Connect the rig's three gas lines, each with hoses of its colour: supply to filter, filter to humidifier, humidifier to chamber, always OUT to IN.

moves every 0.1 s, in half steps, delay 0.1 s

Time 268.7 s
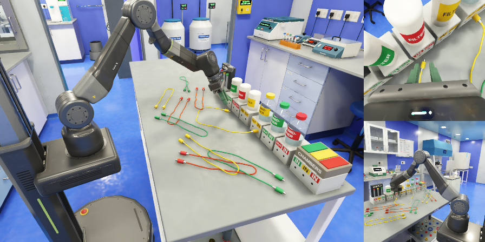C532 R556620491545588487471500404026e460515470

hold
hold
hold
R500500500500510500500
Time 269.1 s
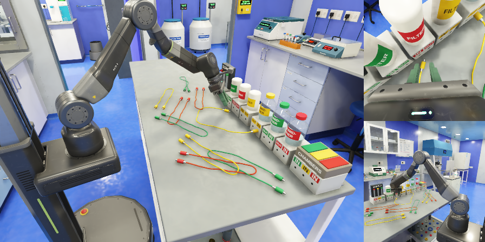C532 R556621491545588486471500404026e461516470

R502504501500522500500
R503510503500532500500
R503518503500538500500
R503528505500534500500
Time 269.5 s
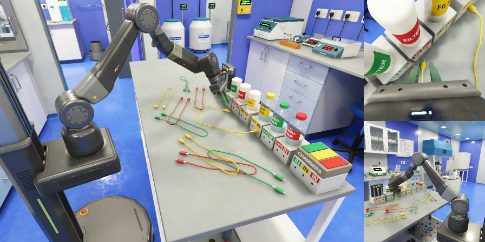C532 R556623492542588479454500411026e462518472

R501538502500524500500
R500536500500514500500
R498526499
R498514499
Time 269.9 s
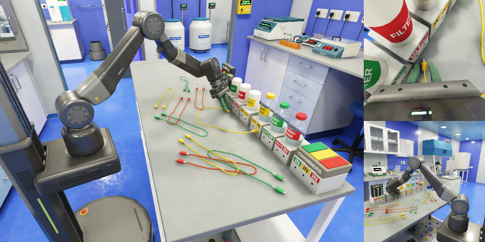C532 R557631492538588472440500420026e466526477

R498508499500500500474
hold
hold
hold
